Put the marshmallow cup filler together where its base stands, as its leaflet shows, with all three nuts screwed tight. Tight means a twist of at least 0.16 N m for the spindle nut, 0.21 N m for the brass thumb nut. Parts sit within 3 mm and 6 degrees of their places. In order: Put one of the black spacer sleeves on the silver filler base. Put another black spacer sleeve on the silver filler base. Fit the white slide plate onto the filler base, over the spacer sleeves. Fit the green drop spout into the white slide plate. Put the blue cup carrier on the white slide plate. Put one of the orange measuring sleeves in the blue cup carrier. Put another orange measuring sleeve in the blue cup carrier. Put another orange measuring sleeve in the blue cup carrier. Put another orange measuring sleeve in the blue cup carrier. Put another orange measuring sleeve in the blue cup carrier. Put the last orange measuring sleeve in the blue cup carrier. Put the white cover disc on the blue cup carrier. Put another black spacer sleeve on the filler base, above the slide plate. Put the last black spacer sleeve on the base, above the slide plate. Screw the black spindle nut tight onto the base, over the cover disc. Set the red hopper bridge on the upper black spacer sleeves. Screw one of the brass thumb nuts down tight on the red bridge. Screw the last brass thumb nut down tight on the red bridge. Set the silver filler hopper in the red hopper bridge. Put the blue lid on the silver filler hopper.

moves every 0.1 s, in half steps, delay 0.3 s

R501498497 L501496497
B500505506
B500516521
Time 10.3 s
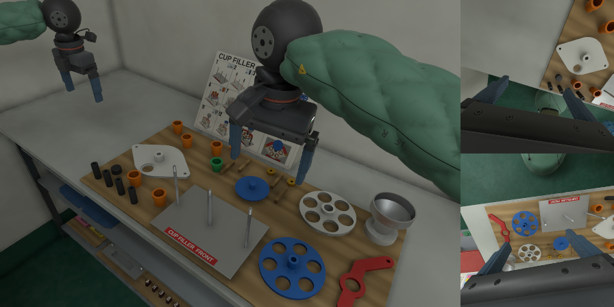C538 R518582346500600500413500549110e585548241 L397603445500600500587500450110e281565398

B499529537
B498538547
B498539548
B499531539
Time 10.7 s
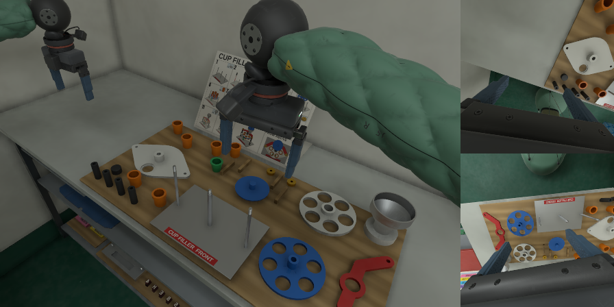C538 R511582352499600500411499546110e583548248 L386603447499600500589501454110e274565396

B500519525
hold
hold
hold
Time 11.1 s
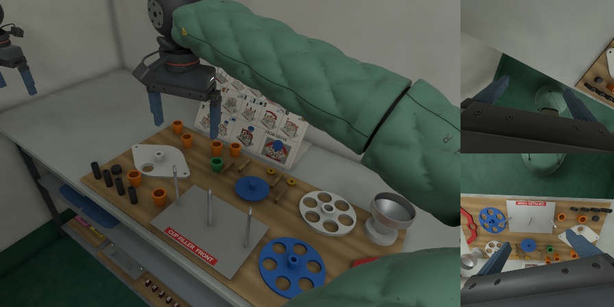C538 R478581373501600499406501534110e566548279 L343604451501600499594499466110e240566385

hold
hold
hold
hold
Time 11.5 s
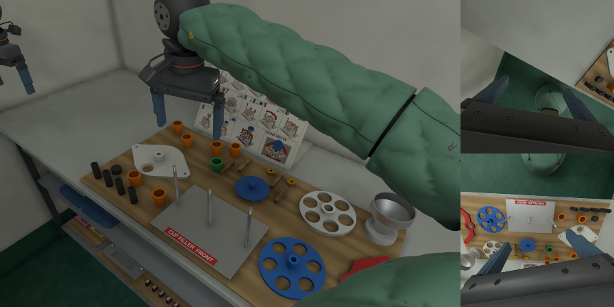C538 R481582373499600500406500534110e565548281 L345603450500600500594500466110e238565384

hold
hold
R499498498
R490496502
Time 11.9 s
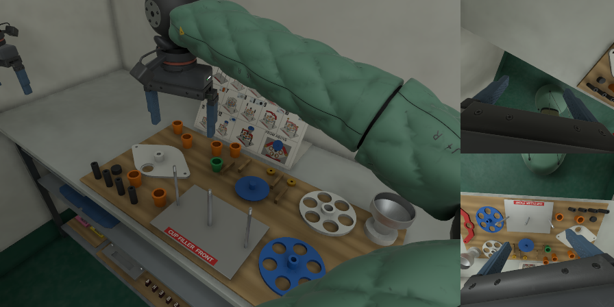C538 R479582374500600500406500533110e564548283 L343603451500600500594500466110e237565383

R483500505500502500490
R466522511496514501500
R451548517493528503475
R438570522487552510500e476504565
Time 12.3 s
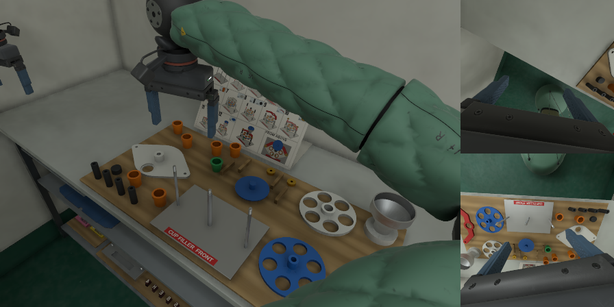C538 R478582374500600500406500534110e564547283 L343603451500600500594500466110e237565383

R434580524483574516486e479512562
R435582521481584518500e487524553
R433586522483588522486e492532544
R436582523489586526500e497540531
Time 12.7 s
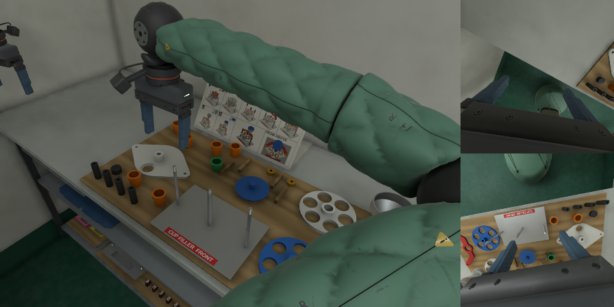C538 R467594379494600493420500560075e560547293 L343604451500600500594500466110e237565384

R438582527493586526486e503542523
R438586529498588527500e506542515
R441586530502584527491e505540513
R446586528504566522500e497536525
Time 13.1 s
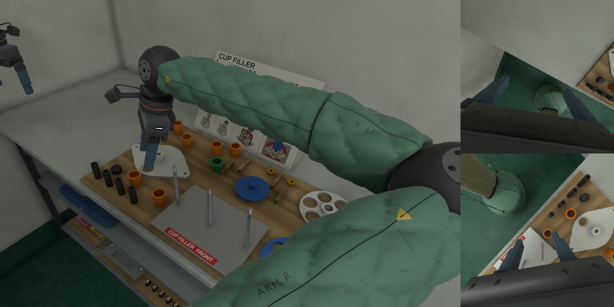C538 R452613384472596492473500596047e559552301 L343603451500600500594500466110e237565384

R455580522504544516500e492530533
R471562514504522509500
R485542506503508503500
R496516500
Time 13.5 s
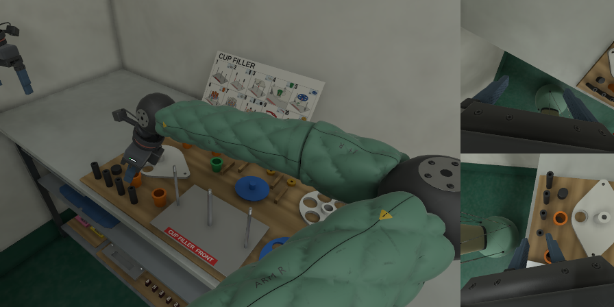C538 R441630390458590510524501597034e559559304 L343603451500600500594500466110e237565383

R501502497
R501498497
hold
hold
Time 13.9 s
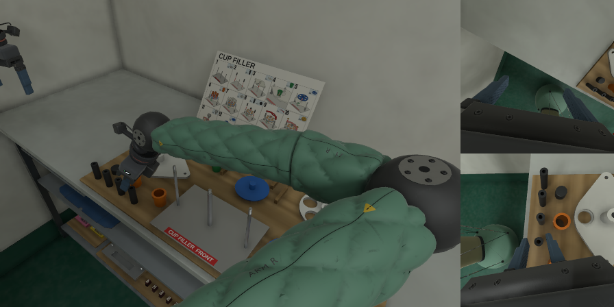C538 R437640393456589515533500594034e558563308 L343603451500600500594500466110e237565383

hold
R501496497
hold
R500496496
hold
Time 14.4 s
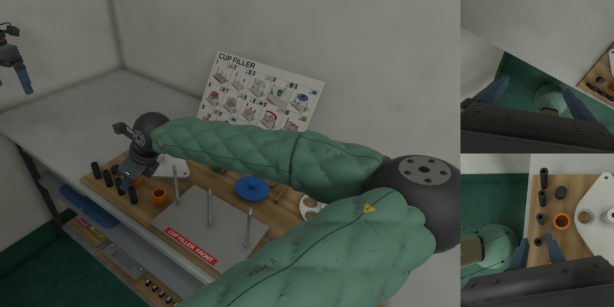C538 R436640393456588515533500594034e558563308 L343603451500600500594500466110e237565383

hold
hold
R501508497
R501522497
R501534497
